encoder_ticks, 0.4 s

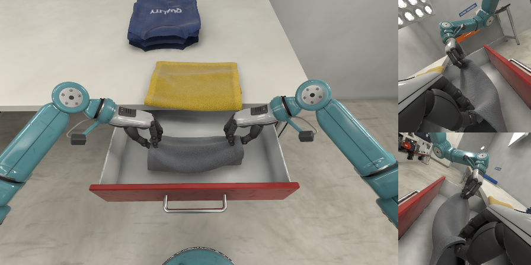R joints 43 33 -34 99 84 -75 -38, 470 -106 770, -17 23 -96, 24 95 19, 3, tips 14 38 123, 21 56 125, 4 56 125. L joints 40 36 -29 101 85 -77 -39, 464 132 771, -16 -24 -96, -27 94 -19, 2, tips 15 -35 126, 21 -52 126, 5 -52 126. Torso joints 199. Base. Head 0 56. Camera 187 0 1239, 56 0 -83, 0 -100 0
2541,2423,1663,3170,3001,1190,1617,3,14,38,123,21,56,125,4,56,125,2499,2455,1716,3192,3020,1176,1599,2,15,-35,126,21,-52,126,5,-52,126,199,0,0,2048,2049,2686

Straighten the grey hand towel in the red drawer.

2530,2425,1661,3172,3004,1190,1619,0,17,50,119,20,46,121,4,53,124,2489,2456,1714,3191,3022,1177,1600,0,17,-57,118,20,-39,121,5,-45,123,199,0,0,2048,2049,2684
